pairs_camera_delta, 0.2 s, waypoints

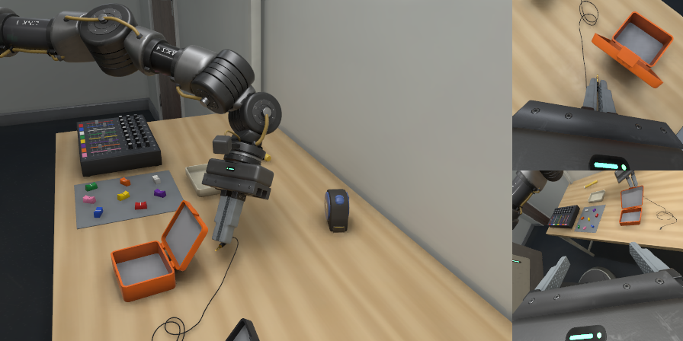R -435 -17 498, 39 21 90, 74 51 -44, 110. L -55 106 774, -25 96 -13, -79 -12 60, 5. Camera 1276, -1 -90 -43

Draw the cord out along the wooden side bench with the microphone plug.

R: position x=+0 y=+0 z=+0 | L: position x=+0 y=-1 z=-1 rotation rx=+0.1 ry=+0.0 rz=+0.0 grip=-5
